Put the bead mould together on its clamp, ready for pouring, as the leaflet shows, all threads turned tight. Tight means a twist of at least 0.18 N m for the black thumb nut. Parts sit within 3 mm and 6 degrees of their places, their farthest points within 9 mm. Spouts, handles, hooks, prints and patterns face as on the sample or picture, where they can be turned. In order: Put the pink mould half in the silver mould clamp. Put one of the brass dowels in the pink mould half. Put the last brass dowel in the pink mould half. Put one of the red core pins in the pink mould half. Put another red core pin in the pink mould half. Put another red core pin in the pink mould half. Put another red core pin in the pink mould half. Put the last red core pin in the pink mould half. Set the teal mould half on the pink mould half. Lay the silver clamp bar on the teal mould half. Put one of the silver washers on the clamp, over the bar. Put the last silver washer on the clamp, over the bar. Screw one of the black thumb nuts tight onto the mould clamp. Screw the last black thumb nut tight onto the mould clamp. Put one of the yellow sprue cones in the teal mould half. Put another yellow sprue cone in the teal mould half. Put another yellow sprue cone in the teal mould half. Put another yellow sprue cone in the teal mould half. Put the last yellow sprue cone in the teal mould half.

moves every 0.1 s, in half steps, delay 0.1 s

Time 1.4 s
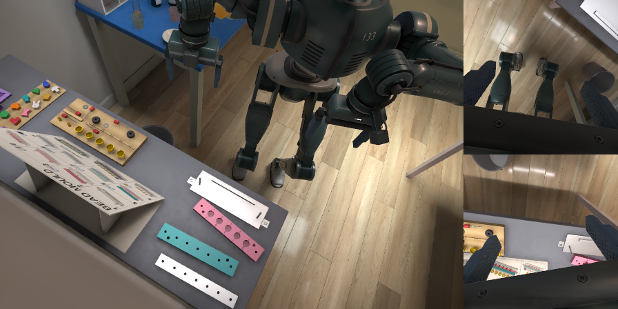C560 R491634382499600501599501487110e465591451 L578626338500600499401500512110e651586349

hold
R500494500 L500494500
R500480500e500482500 L500480500e500482500
R500466500e500464500 L500466500e500464500
R500462500e500458500 L500462500e501458498
R500472500e500468500 L500472500e501468498
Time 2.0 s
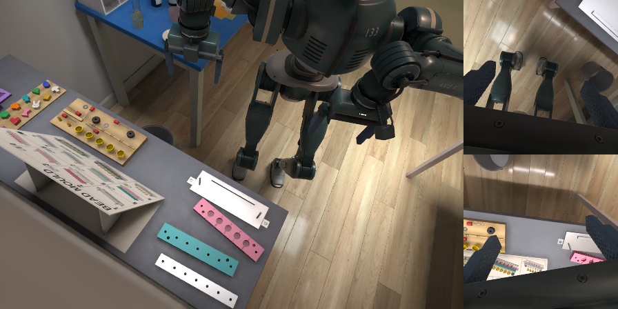C560 R491628382499600501599501487110e465585451 L578620338500600499401500512110e651580349

R500486500 L500486500
hold
hold
B502500496
B508501485
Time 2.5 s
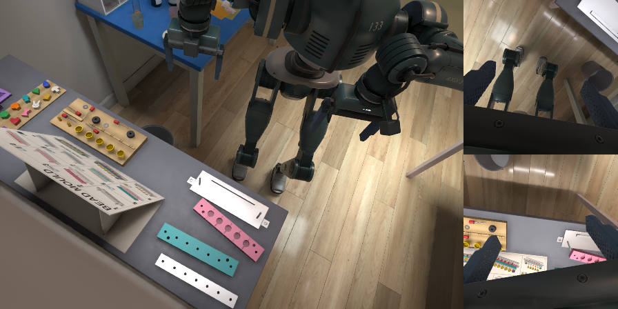C560 R491626383499600501599501487110e465584451 L577619338500600499401500513110e651578348

B516501468
B525502452
B531502439
B535502432
B536501429
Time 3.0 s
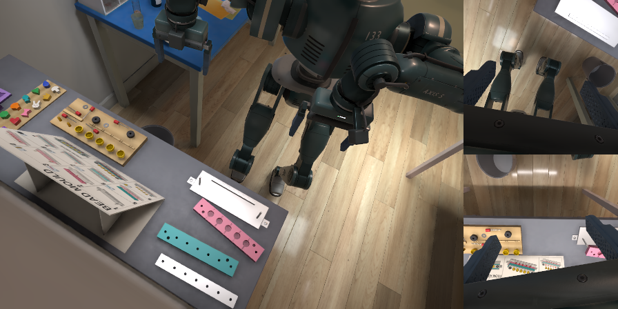C560 R481626389499600501595501470110e467584461 L558619330500600499405500530110e632578327

B535501432
B531502439
B525502450
B517501465
B508500482
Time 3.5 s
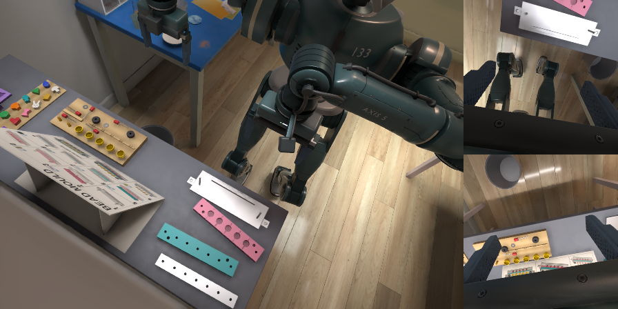C560 R471626398500600501587501451110e472584472 L535619325500600500413500549110e607578307

hold
hold
hold
hold
hold
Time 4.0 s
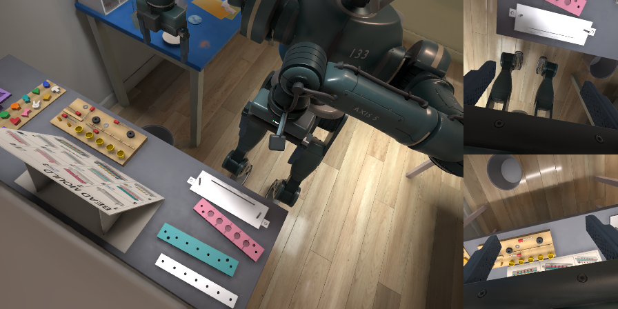C560 R471626399500600501587501450110e473584473 L534619325500600500413500549110e606578307

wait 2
R500502500
R503506499499504497500
R505512496496508495500e494520501
R509516494493510493500e491532499
R512522489494510491500e487538499
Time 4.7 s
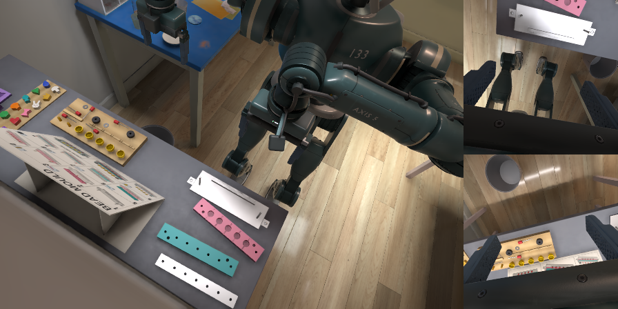C560 R472628398502600499585498447110e472587473 L534619325500600500413500549110e606578307

R517526485493512488500e486540496
R523528479494514487500e482548491
R529530473493514486500e480552483
R535530468495512485500e476554475
R539528461495510485500e472550466
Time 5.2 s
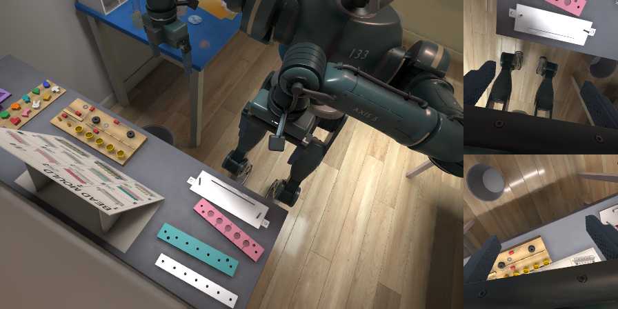C560 R478635393513599492577485438110e467599470 L534619325500600500413500549110e606578307

R547526456497508486500
R554522454499508487500e473542449 Le500502500
R558518454501506491500e471532441
R559514452502502494500e472520432
R561512456504500498500e474512429
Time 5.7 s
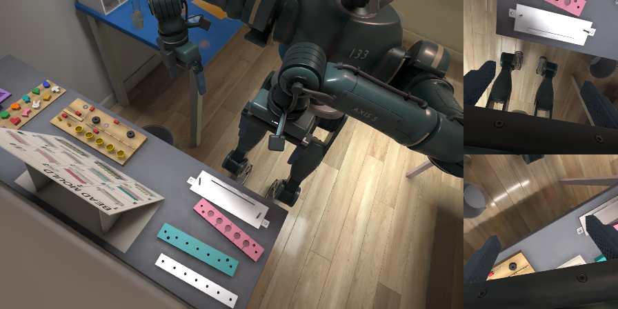C560 R491641382522597490571477434110e460609455 L534618325500600499413500549110e606578307

R557508463504500500500e481500426
R554506468506500506500e483490427
R550506475506500509500e487480428
R542504479507502512500e493472434 Le500502500
R536504485506502513500e497464441
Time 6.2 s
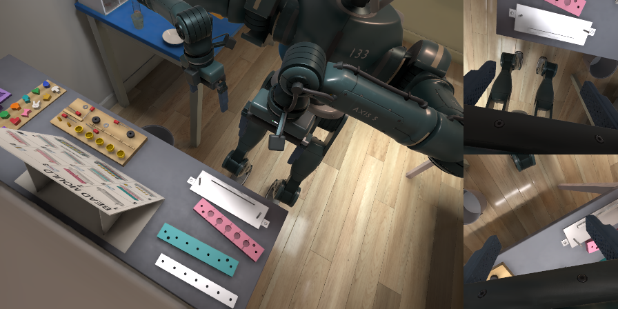C560 R505643373517598495572484433110e456606436 L534619325500600499413500549110e606578307

R528504490505502515500e500462448
R520504494505502515500e502466456
R514502497503502514500e504470464
R508502498504502512500e504472472
R506502499503502509500
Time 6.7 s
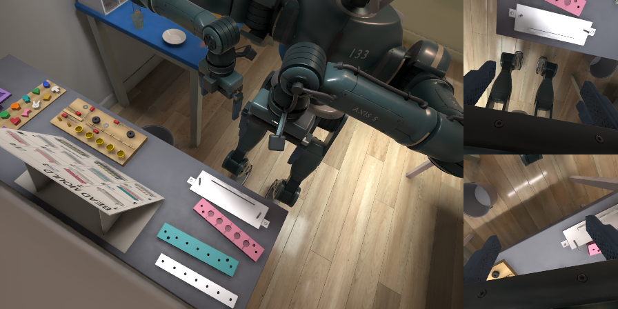C560 R510644371504600499572496431110e457597425 L534619325500600499413500549110e606578307

R504502498501502506500e504484486
hold
hold
R499500502500500500500
hold
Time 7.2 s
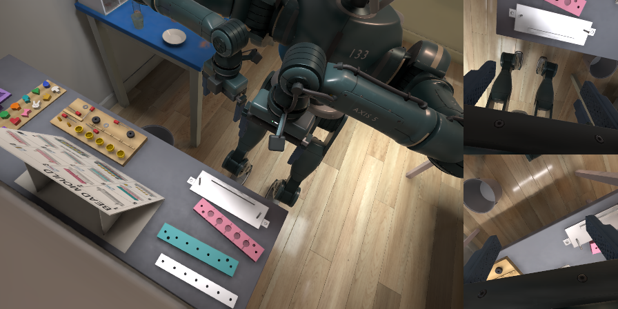C560 R511644371500600500571500430110e457595424 L534619325500600500413500549110e606578307

R500500500
R502500497500504500460 L507498497
R503502492500516500460 L520496487
R502506482500532500460 L540490475
R504510472502548501460 L560486465
R506512466502560501463 L575482458
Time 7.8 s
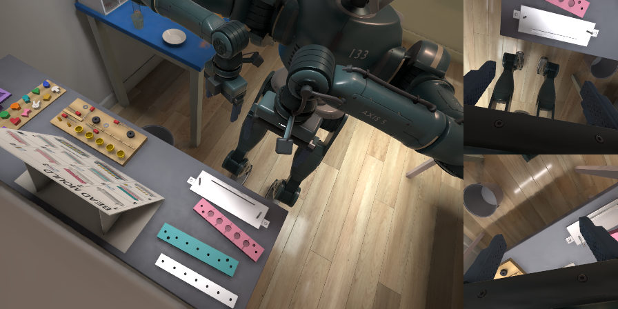C560 R511645369500600500559500419086e457595420 L540617322500600500413500549110e613579304

R506512461500568500500 L580480454e579496484
R504512460500570500500 L579480455e583486494
R504514460500572500500 L577480457e583480501
R506514461500572500500 L579480455e580490501
R507514459500572500500 L580480454e574498503
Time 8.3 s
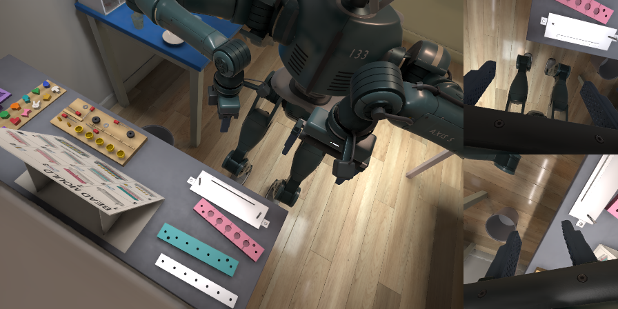C560 R513648359500600500501500400053e459594410 L560612310499600500413499549110e635576302

R507514459500570500500 L580482454e575492510
R506512461500570500500 L579480455e572494513
R506512461500572500500 L579480455e566494516
R504514460500572500500 L577482454e564494519
R504514460501570498500 L568482461e553496517
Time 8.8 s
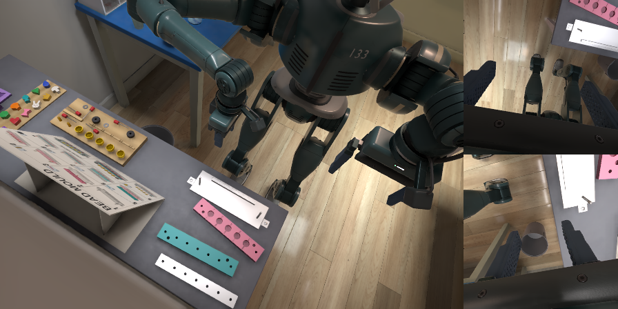C560 R514652348500600501441500419053e463594401 L581607298499600500413499549110e654575306

R506514461500570500500 L552486471e536498514
R506512461500572500500 L531492482e521494511
R504512460500572500500 Le508496505
R504512460500572500500 L503500499498500499500
R506514461500570500500
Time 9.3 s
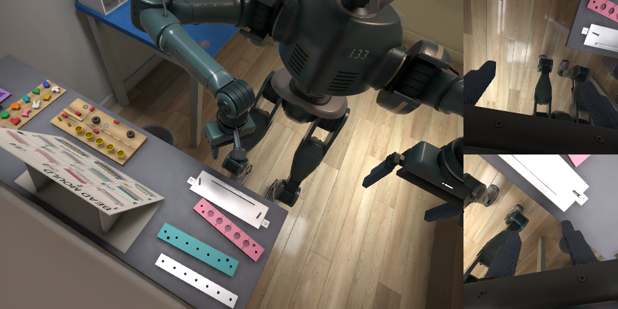C560 R516655338500600501404500471053e466594393 L590604293499600500413499549110e660575308

R506514461500570500500 L500500500
R506514461500572500500e518498471
R507514459500572500500e517498473
R507512459500572500500e521496471
R504514460500570500500
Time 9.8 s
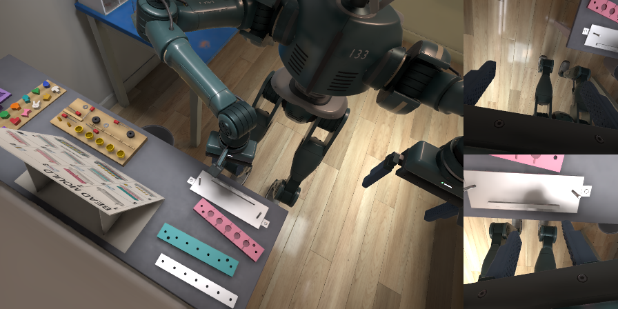C560 R517659327500600500406500534053e472594385 L590604293500600499413500549110e660575308

R504514460500570500500
R506512461500572500500
R506512461500572500500
R504514460500570500500
R504514460500570500500
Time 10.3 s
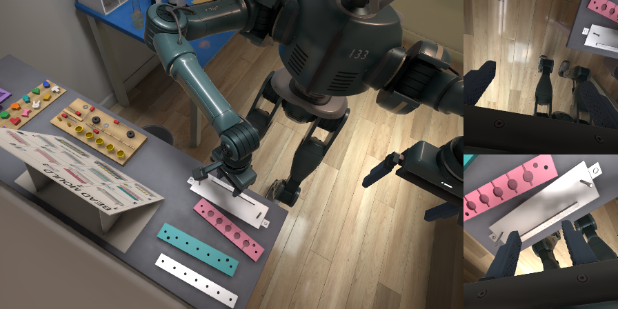C560 R519662317500600500445500584053e477596378 L590604293500600499413500549110e660575308

R506514461500572500500
R506514461500572500500
R506514461500570500500
R504512460500570500500
R504512460500572500500
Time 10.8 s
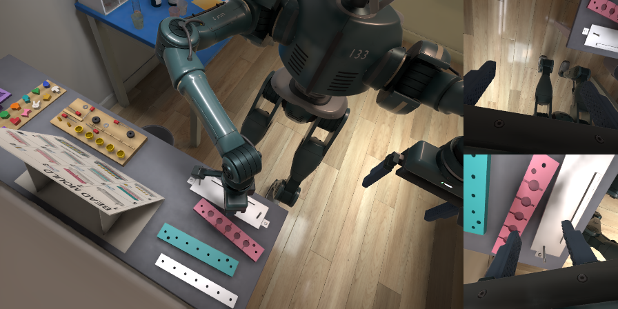C560 R520666307500600500506500600053e485598371 L590605293500600499413500549110e660575308

R506514461500572500500
R507526464500564500500
R504550472500552500500
R501564479500536500500
R501558491500518500500
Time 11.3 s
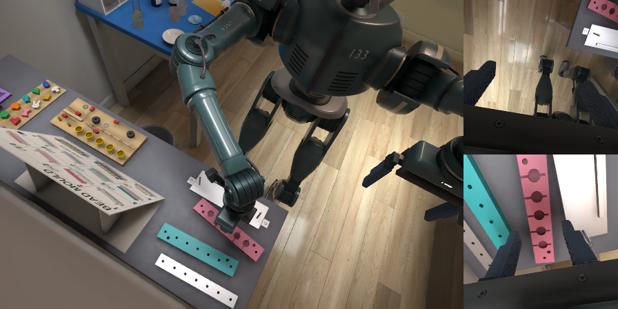C560 R521674298499600500558501581053e492604365 L590605293500600499413500549110e660575308

R499538497
R500516500
hold
hold
hold
R502510501
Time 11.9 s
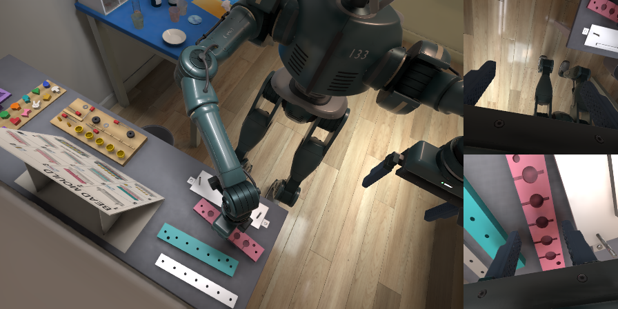C560 R521681297499600500562501579053e493607364 L590605293500600499413500549110e660575308

R502522501499500502500
R502534501501498503500
R502536501
R502534501
R500524500
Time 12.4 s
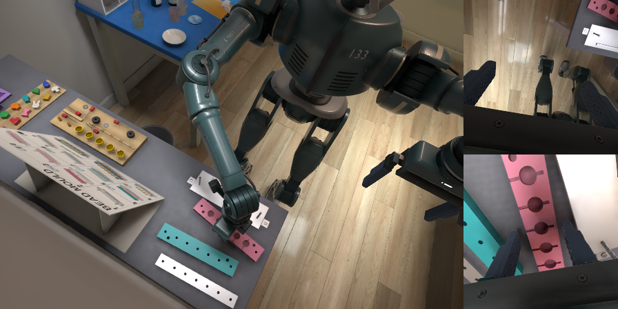C560 R522687297498600500561501579053e495611363 L590605293500600499413500549110e660575308

R500514500
hold
hold
R500498500500500500485
hold
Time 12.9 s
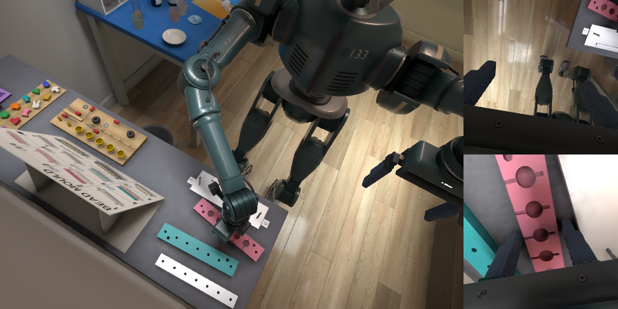C560 R522690297498600500561501579052e495612363 L590605293500600499413500549110e660575308

hold
hold
hold
hold
R500482500500502500492
R500462500
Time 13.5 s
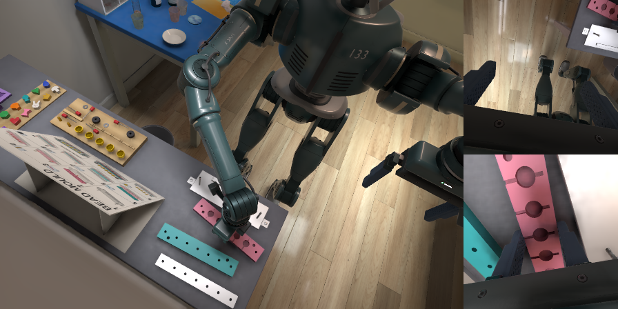C560 R522689297498600500561501579042e495611363 L590605293500600499413500549110e660575308

R501432498500498500500
R501416498500492500500
R502422501500474500500
R506446502500452500500
R504474500500436500500
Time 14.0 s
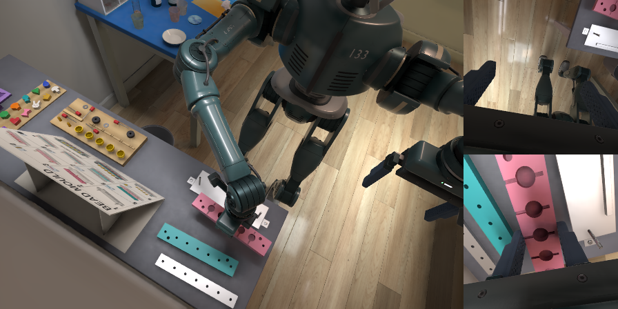C560 R522672297498600499546502589041e493602365 L590605293500600499413500549110e660575308

R506492499498432499500
R504500500498432499500
R506500502500432500500
R506500502500430500500
R507500500500430500500
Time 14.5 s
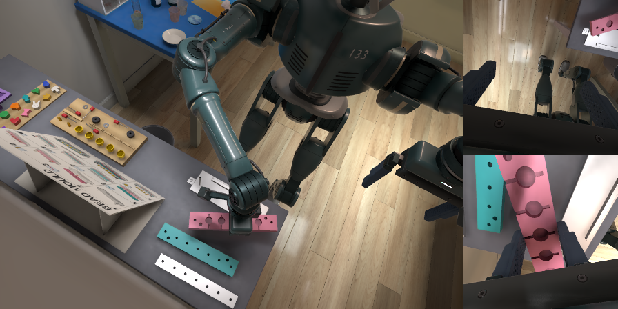C560 R524670297499600499486501599041e492603365 L590605293500600499413500549110e660575308

R506500499498430499500
R504500500498430499500
R506500502500430500500
R506500502500432500500
R507500500500432500500
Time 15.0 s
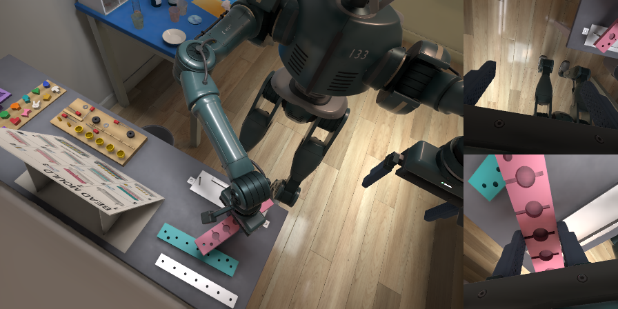C560 R526671297501600499430501572041e492604365 L590605293500600499413500549110e660575308

R504500500498430499500e501498498
R504500500498430499500
R506500502499430502500
R507502500499432502500
R507500500500432500500
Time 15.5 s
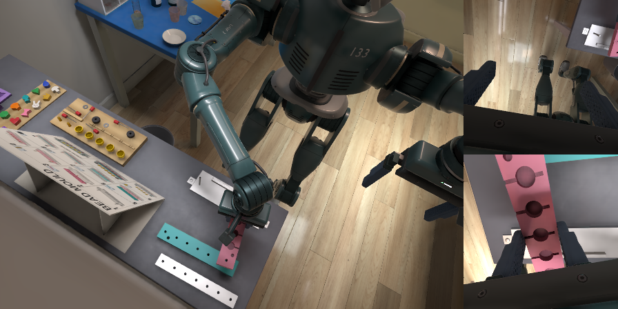C560 R527671297501600500401501517041e493604364 L590605293500600499413500549110e660574308

R506500502500430500500
R506500502500430500500
R506498502500430500500
R504498500500430500500
R504500500498430499500
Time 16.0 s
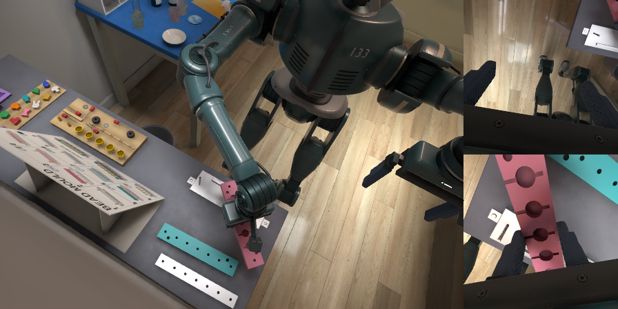C560 R528671298500600501410501456041e494605363 L590605293500600499413500549110e660574308

R504500500498432499500
R504500500499434502500
R504500500499440502500
R504500500500454500500
R502500501500470500500
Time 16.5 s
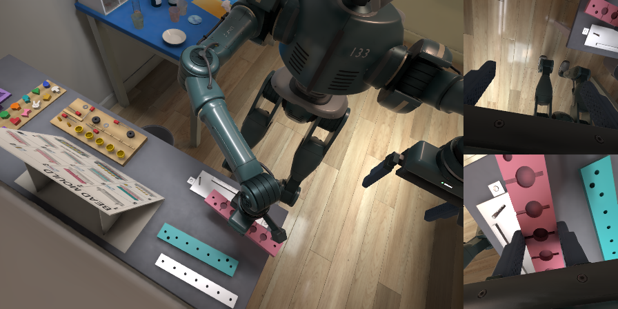C560 R530671298500600501447501415041e495606363 L590605293500600499413500549110e660574308

R502500501500486500500
hold
hold
R495498511500500500500
R490500527
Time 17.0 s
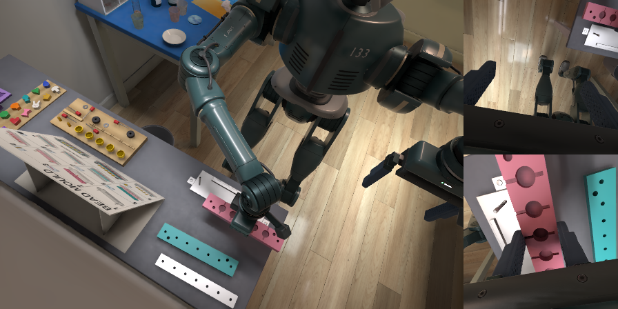C560 R530671299500600501452501412041e494606364 L590605293500600499413500549110e660574308

R480500546
R474502562
R472502570500500500500
R475502569
R480502554
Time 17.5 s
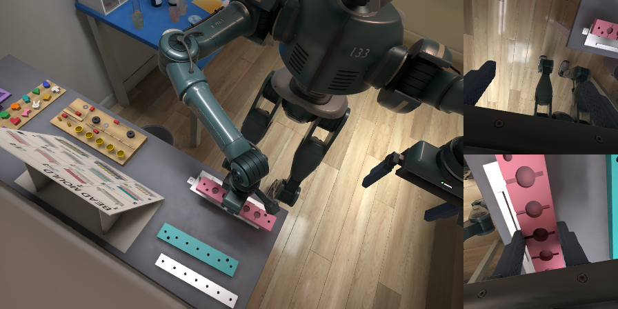C560 R523671314500600500452500412041e480604374 L590605293500600499413500549110e660574308

R487500535
R495500516
hold
hold
R498508499499498502500
R498516499
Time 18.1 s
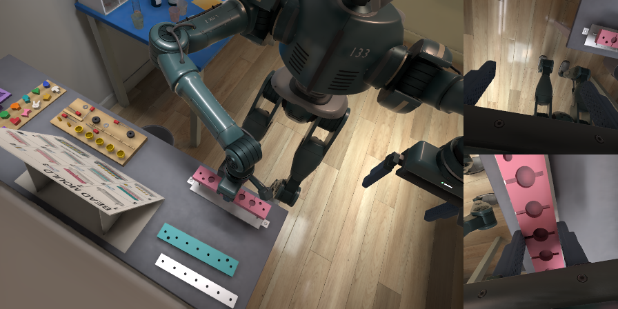C560 R522672319500600501452501412041e477604377 L590605293500600499413500549110e660574308

R500518500
R500516500
hold
hold
R500500500
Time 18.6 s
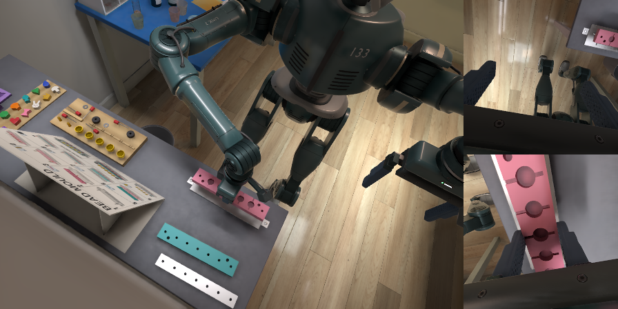C560 R522675319499600500453500412041e477606377 L590605293500600499413500549110e660574308

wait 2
R500506500e501496498 Le499500502
R500512500
R498514499
R500512500
R500508500
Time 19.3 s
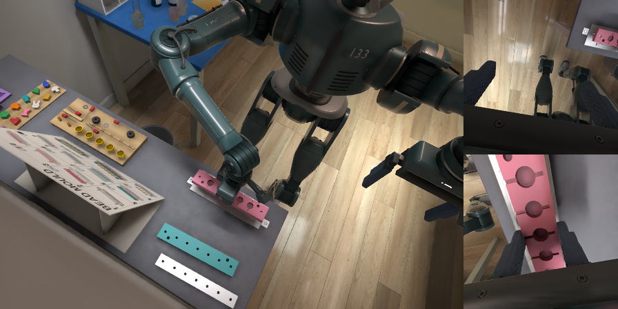C560 R521678319499600500453500412041e477606377 L590605293500600499413500549110e660574309

hold
hold
hold
R500512500
R500526500
R500538500
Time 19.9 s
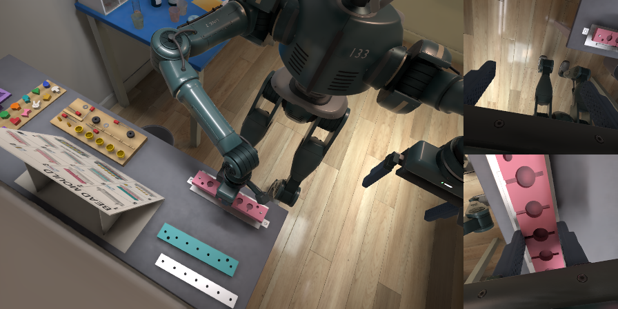C560 R521681319499600500453500412041e478608377 L590605293500600499413500549110e660574309

R500538500
R498532499
R498524499
R498512499
hold
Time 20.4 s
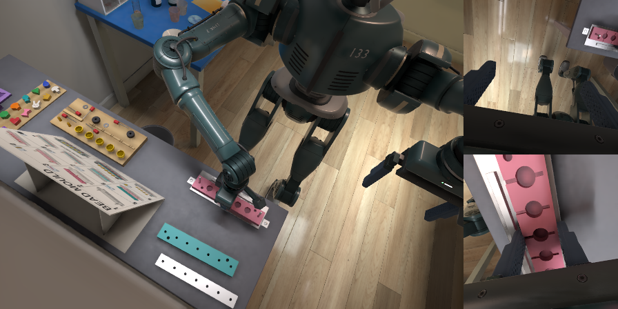C560 R522687319499600500453500412041e478611376 L590604293499600499413500549110e660574309

hold
R499504502
R499500502500500500512
hold
hold
hold
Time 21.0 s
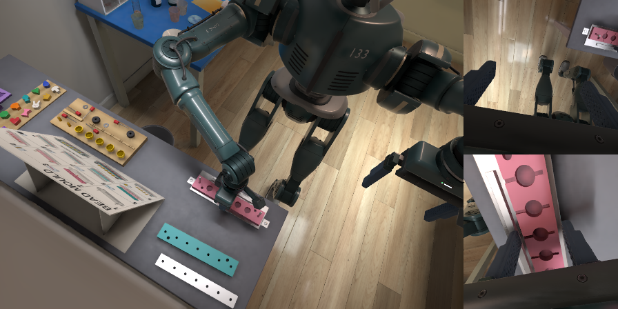C560 R521688319499600501453500412053e478611376 L590605293500600499413500549110e660574309

hold
hold
R500482500
R500460500
R495434504500504500500
R483422515500508500465
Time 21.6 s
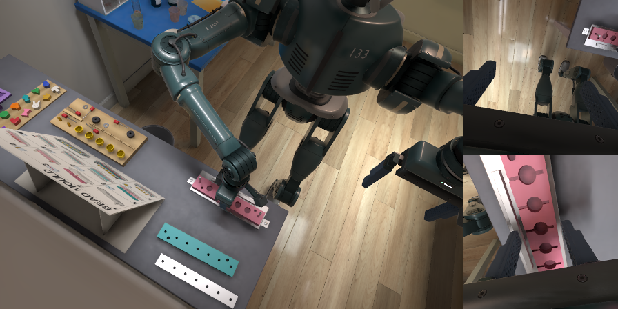C560 R521680319499600500452500412053e477608377 L590605293500600499413500549110e660574309

R459436538500520500500
R437466562500534500500
R423490576500542500500e442486586
R419498578500542500500e447488594
R419500578502542501500
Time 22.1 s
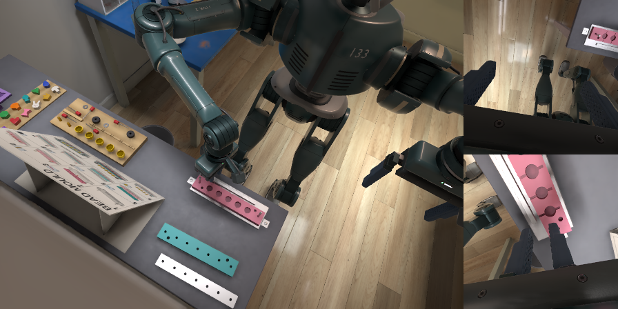C560 R505671334499600500429499429018e464601396 L590605293500600499413500549110e660574309

R419502578503542499500
R419500578501542498500
R419502578500542500500
R420500577502542501500
R420500577502542501500
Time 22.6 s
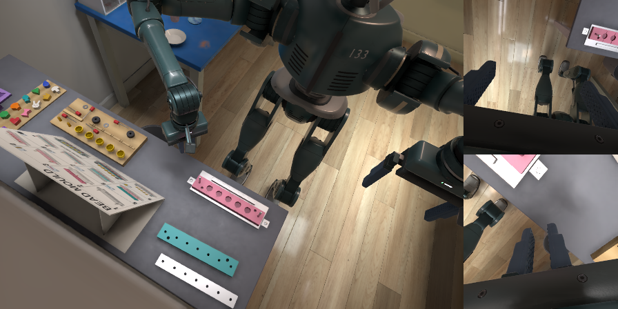C560 R484671355500600500408500461018e456603423 L590604293499600499413500549110e660574309

R419500578500542500500
R420502580500542500500
R420500580502542501500
R419500578502542501500
R420500577500542500500
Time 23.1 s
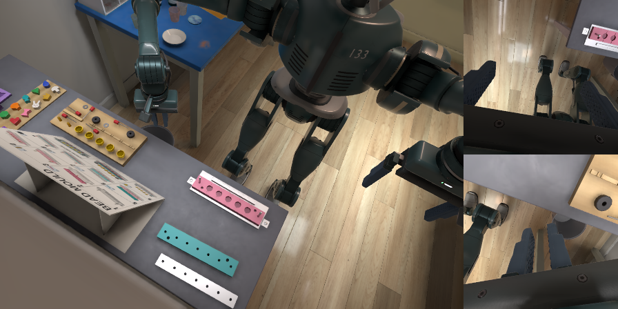C560 R463671375500600500400500499018e458606449 L590605293499600499413500549110e660574309

R420500580500542500500
R420500580502542501500
R419500578502542501500
R420500577500542500500
R421500578500542500500
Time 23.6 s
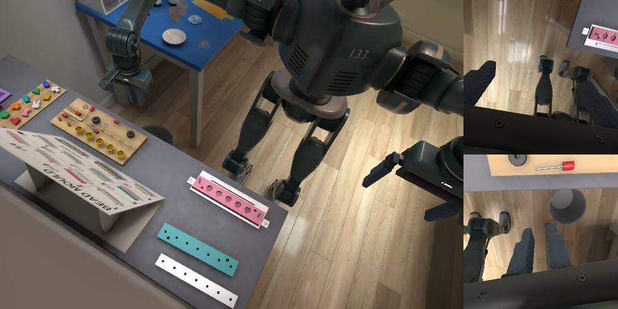C560 R442671395500600500407500536018e465608466 L590605293499600499413500549110e660574309

R421500578500542500500
R421500578501542503500e518510528
R424500575501540503500e515510521
R431500567500538500500e509508513 Le500502500
R448500552500528500500
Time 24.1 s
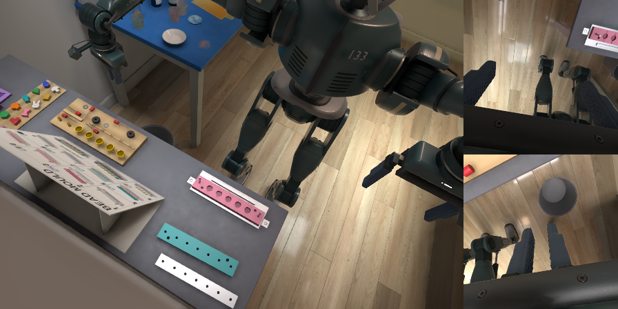C560 R422671414500600500426500568018e469609473 L590604293499600499413500549110e660575309

R466500535502518501500
R482500517502508501500
hold
hold
hold
hold
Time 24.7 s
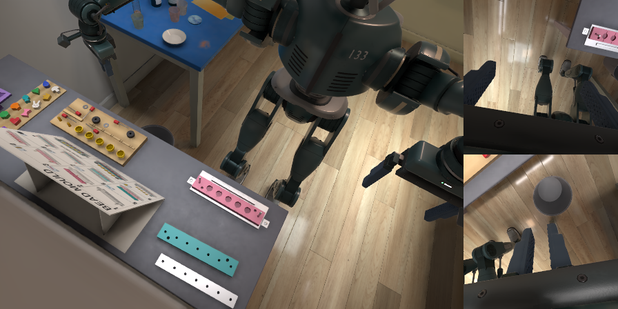C560 R417671419500600501432499574018e469609473 L590605293500600499413500549110e660575309

B501499501
B507495507
B520488518
B534480530
B543474538
B546472541
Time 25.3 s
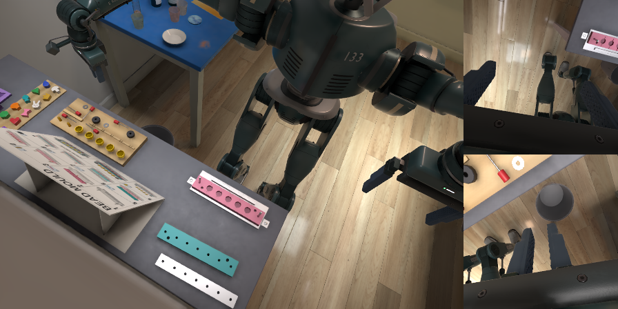C560 R408671403500600500428499569018e452609457 L588604288499600499410500544110e655575307

B543474539
B535479531
B521487519
hold
L504498505500500500500
